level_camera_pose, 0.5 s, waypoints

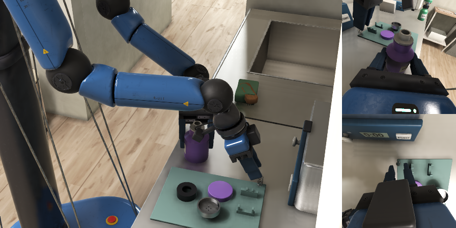R 192 741 807, 45 89 -5, -11 0 -99, 27. L 61 753 923, -3 31 -95, -100 0 3, 63. Base. Camera 799, 0 58 81, 100 1 0
R548685452545589495489500401027 L515688481497531405400500503063 B500500500

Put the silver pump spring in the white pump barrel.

R552691452544590495489500401027 L515689481497531405400500503057
